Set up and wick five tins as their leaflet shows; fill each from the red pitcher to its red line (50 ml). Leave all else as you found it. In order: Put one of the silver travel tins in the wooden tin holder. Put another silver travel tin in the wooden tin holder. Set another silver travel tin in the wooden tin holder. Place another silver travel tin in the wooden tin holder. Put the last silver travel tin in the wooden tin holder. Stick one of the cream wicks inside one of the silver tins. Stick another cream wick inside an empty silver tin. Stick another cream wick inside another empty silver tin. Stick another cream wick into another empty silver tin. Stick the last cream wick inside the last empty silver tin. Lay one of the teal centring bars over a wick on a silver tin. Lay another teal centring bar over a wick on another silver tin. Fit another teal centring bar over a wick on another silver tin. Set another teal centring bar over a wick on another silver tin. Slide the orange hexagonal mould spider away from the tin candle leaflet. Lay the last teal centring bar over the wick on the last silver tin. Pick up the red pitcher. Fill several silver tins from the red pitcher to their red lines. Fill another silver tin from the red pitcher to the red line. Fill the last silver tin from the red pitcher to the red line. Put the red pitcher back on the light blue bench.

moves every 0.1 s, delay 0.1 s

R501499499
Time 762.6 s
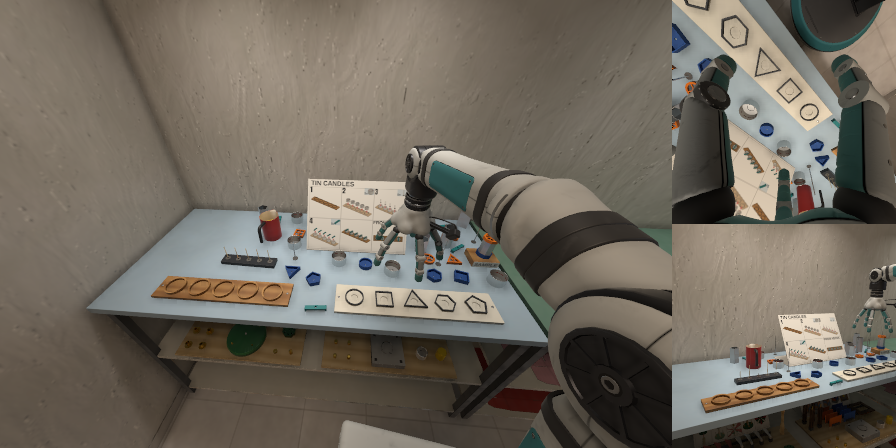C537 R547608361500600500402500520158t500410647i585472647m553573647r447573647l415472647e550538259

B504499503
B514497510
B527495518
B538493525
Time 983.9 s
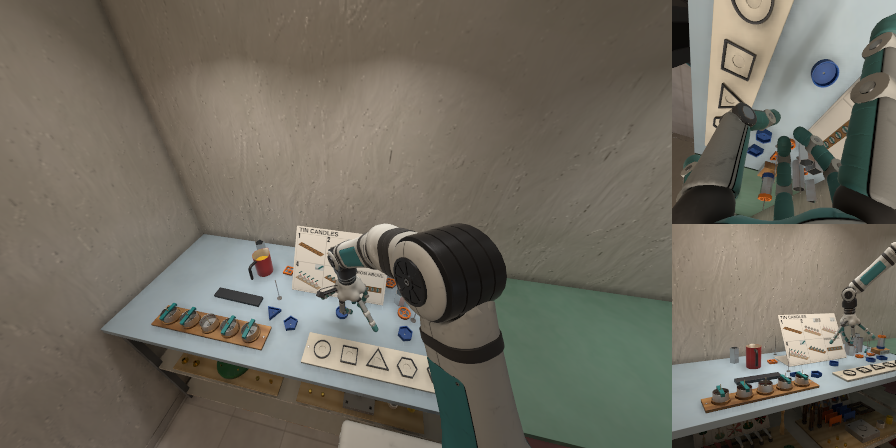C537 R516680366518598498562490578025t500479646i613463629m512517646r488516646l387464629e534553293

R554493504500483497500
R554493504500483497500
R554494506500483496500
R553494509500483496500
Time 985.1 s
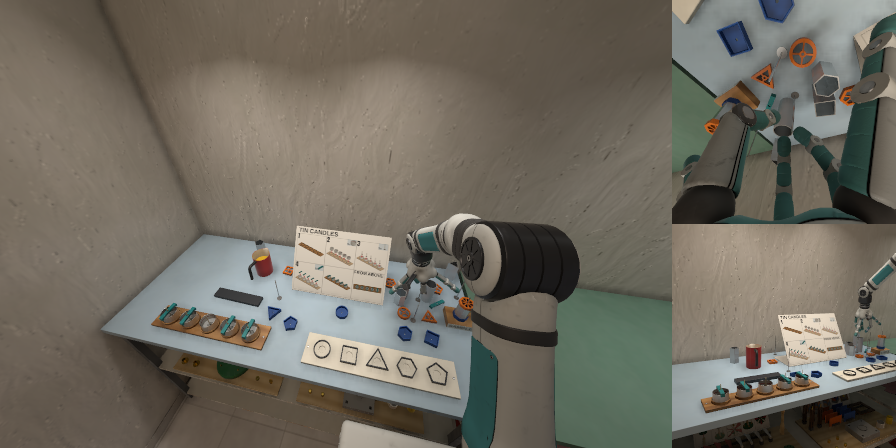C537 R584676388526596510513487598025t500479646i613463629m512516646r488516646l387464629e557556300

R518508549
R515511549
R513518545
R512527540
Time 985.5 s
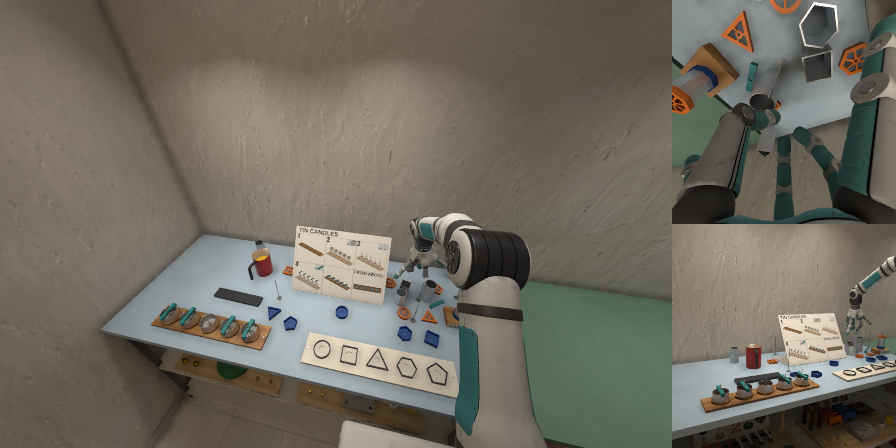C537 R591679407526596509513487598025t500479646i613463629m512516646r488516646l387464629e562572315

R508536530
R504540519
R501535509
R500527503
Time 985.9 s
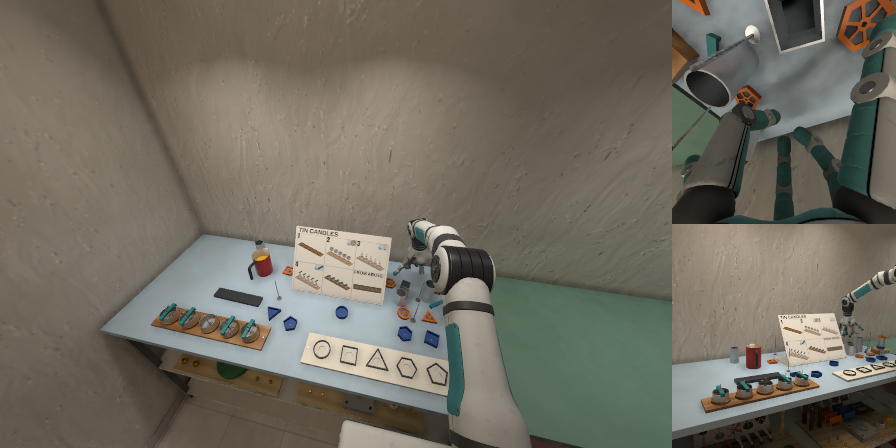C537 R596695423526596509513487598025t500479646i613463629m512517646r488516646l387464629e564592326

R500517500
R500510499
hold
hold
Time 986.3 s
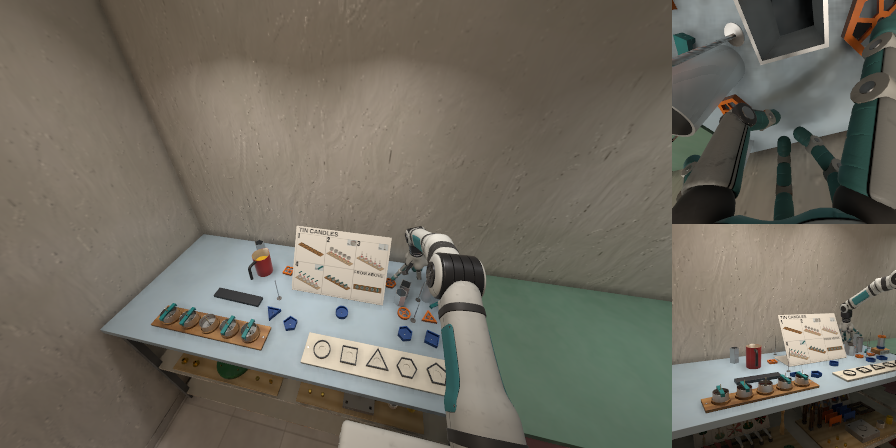C537 R596704425526596510513486598025t500479646i613463629m512516646r488516646l387464629e564598328

R500499499
hold
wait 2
R502501498
R502503498
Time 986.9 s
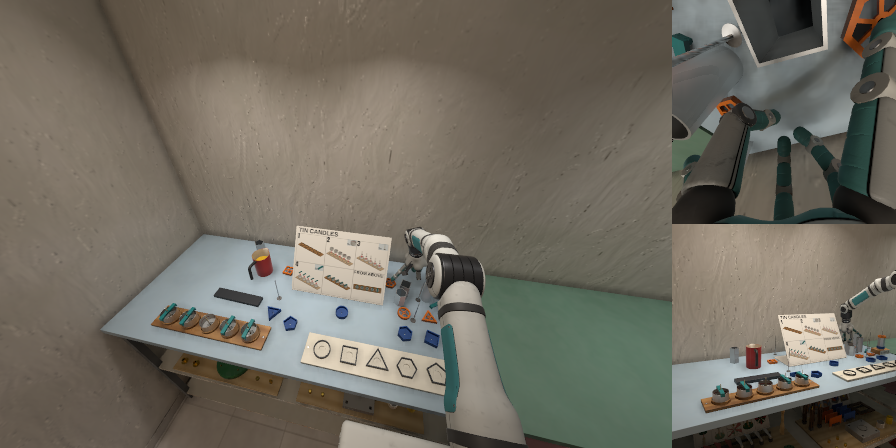C537 R596704425526596510513486598025t500479646i613463629m512516646r488516646l387464629e564598328

R502506498
R502507498
R502507498
R501507499
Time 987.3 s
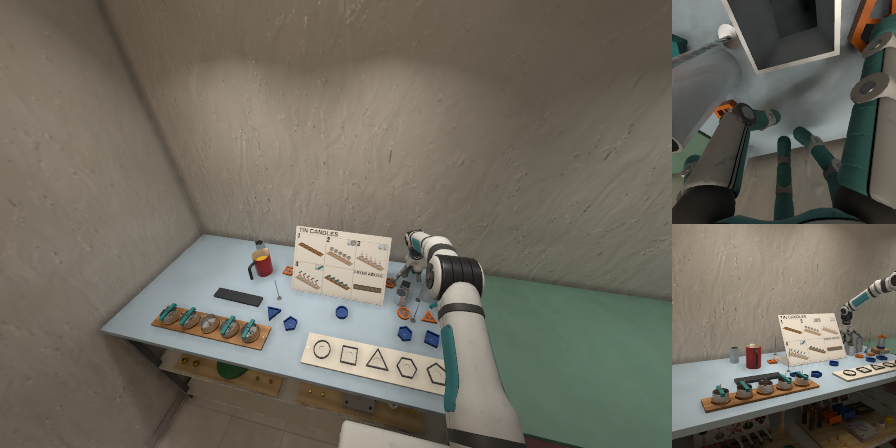C537 R596707424526596510513486598025t500479646i613463629m512516646r488516646l387464629e565600328

R501506499
R501504499
R503501500i501500499
R506500501i501500499
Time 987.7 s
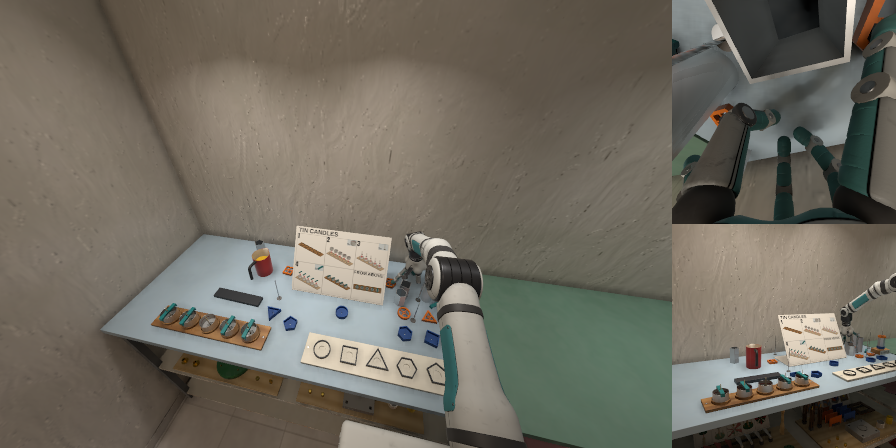C537 R597710425526596510513486598025t500479646i614463628m512516646r488516646l387464629e565602329

R510499502i501500499
R513499503
R515499504i499500500
R515499504i501500499
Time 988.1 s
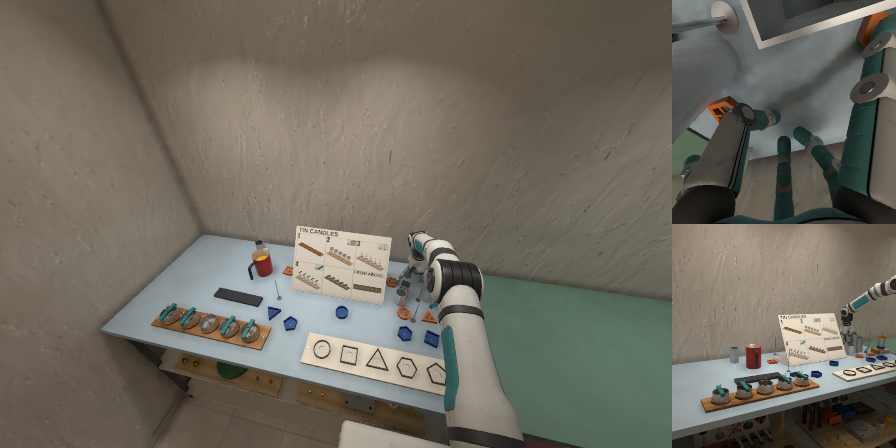C537 R600710426526596510513487598025t500479646i614463628m512516646r488516646l387464629e567605329

R514499504i501500499
R514500504i503499497
R515499504i501500499
R515499504
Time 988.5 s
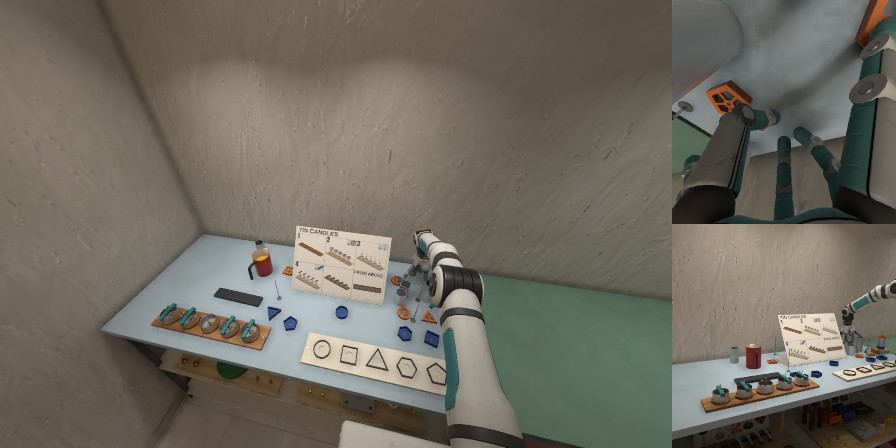C537 R607710429526596510513487598025t500479646i614463628m512516646r488516646l387464629e570610330

R513499504i501500499
R512500503i498500501
R510500502
R508499501i500500499
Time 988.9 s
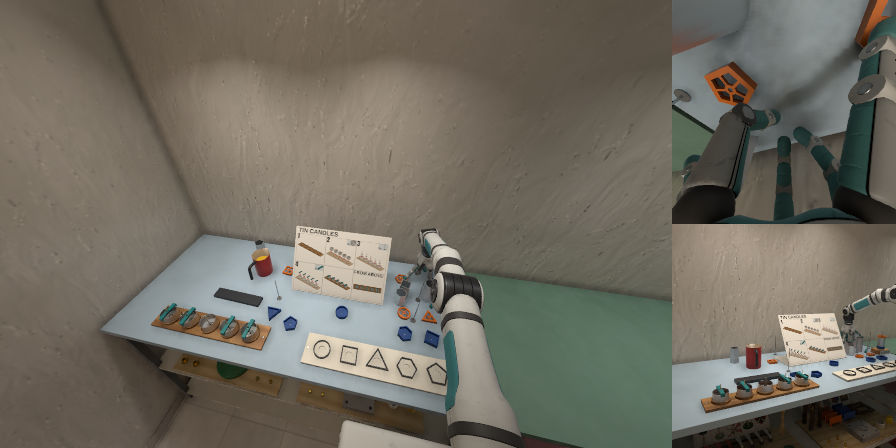C537 R613710431526596510513487598025t500479646i612464630m512516646r488516646l387464629e572617330

R505497500i498500501
R502495499i498500501
R500490499i500500499
R500486499i504499495
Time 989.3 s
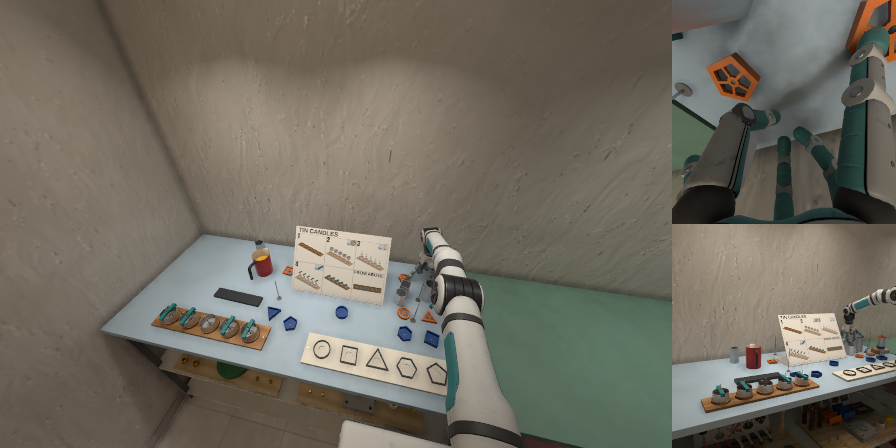C537 R614709431526596510513487598025t500479646i606465635m512516646r488516646l387464629e573619330

R500486498i505499496
R500490498
R500494499
Ri504499496
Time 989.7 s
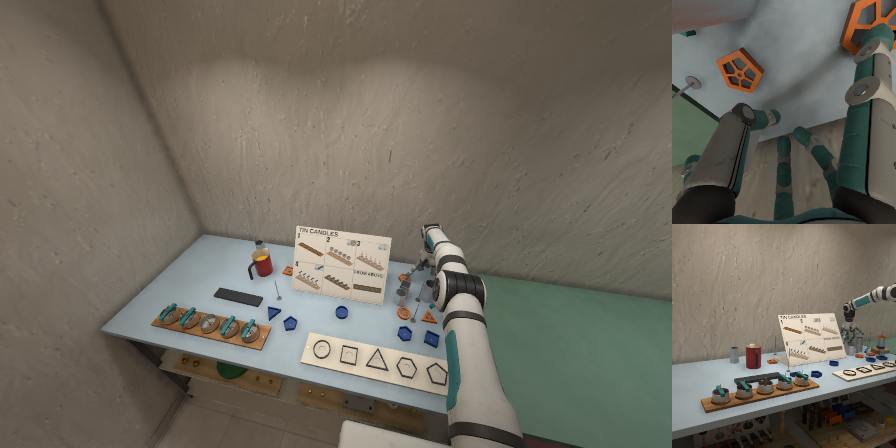C537 R614704431526596510513486598025t500479646i609465633m512516646r488516646l387464629e573615330

R500499498i503499497
Ri503499497
hold
hold
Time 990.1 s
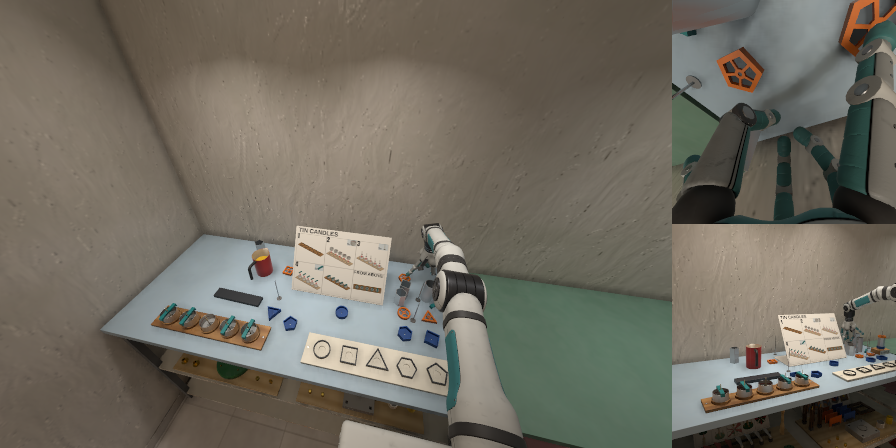C537 R614704431526596510513486598025t500479646i610464631m512516646r488516646l387464629e573615330

R500488498i503499497
R499478497501501500500
R495475495504507500500
R492479493505513500500
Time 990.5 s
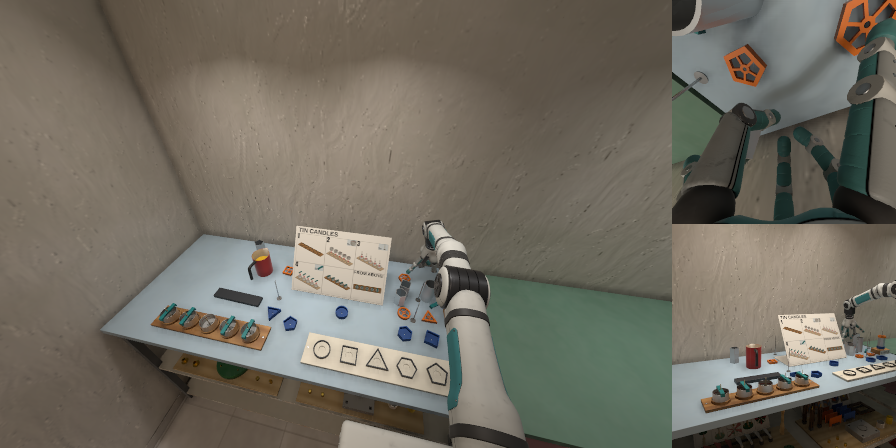C537 R614698431527596511515485598025t500479646i611464630m512516646r488516646l387464629e572610329

R489480492505516501500
R488482491506518502500
R487482491506518502500
R486483490506518503500
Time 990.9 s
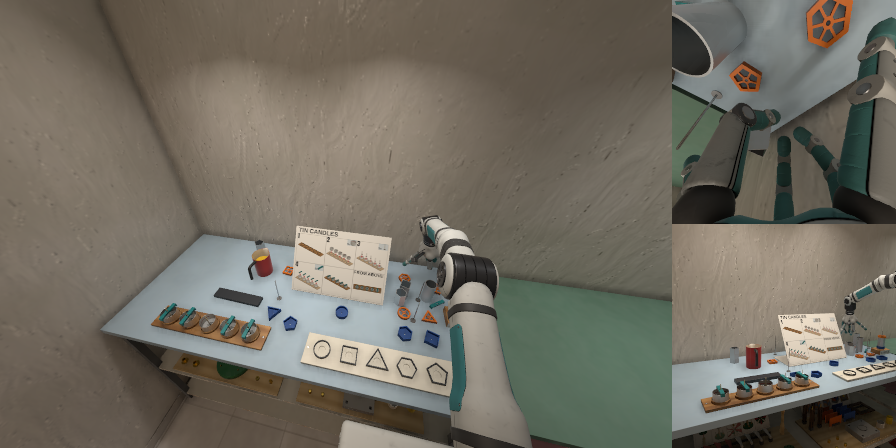C537 R609690428528595512539477589025t500479646i612464630m512516646r488516646l387464629e570597327

R487483490505518504500
R488482489503518504500
R490481488501518505500
R493480487501518506500
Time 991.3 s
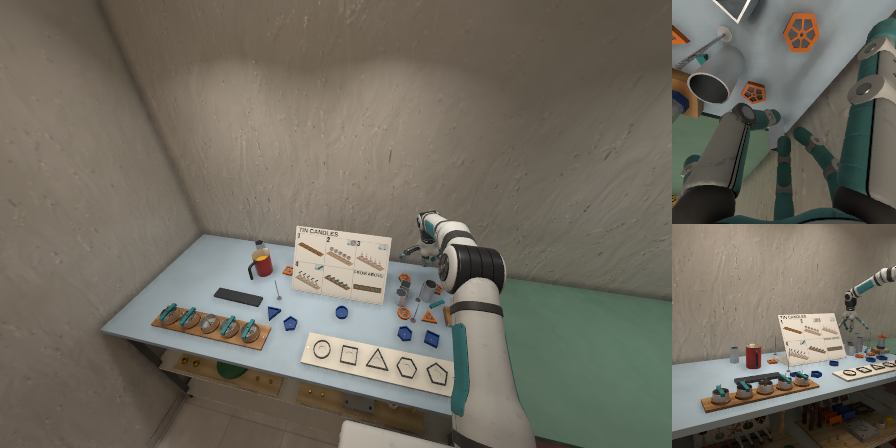C537 R603682424526596511563474573025t500479646i612464630m512516646r488516646l387464629e567588323

R497480485501518506500
R500480485501518505500
R503480485502518505500
R505480485502518505500
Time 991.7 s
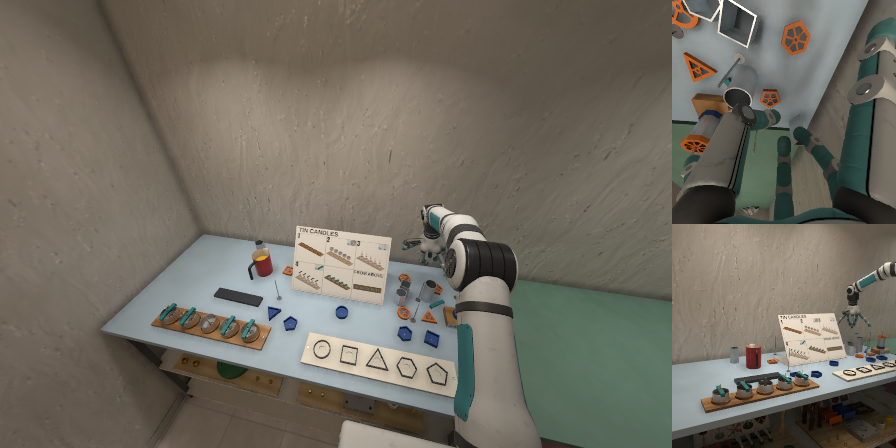C537 R601674418521598506582479553025t500479646i612464630m512516646r488516646l387464629e567581320

R507481484501518505500
R508482484501518504500
R510482485502519504500
R511482485501519505500
